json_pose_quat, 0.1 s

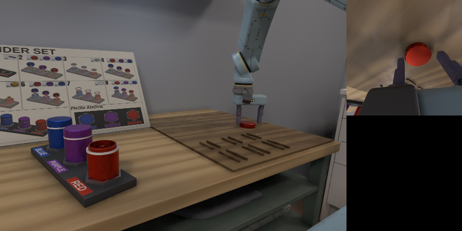R 595 -165 33, 0 1 -100, -45 -89 0, 63. Base. Camera 73 430 206, 83 -51 -21, -52 -85 2
{"arm": {"position": [0.595, -0.165, 0.033], "rotation": [0.002, -0.973, 0.231, 0.002], "gripper": 0.063}, "base": [0.000, 0.000, 0.000]}

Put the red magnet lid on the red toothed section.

{"arm": {"position": [0.595, -0.166, 0.027], "rotation": [0.003, -0.973, 0.232, 0.002]}}
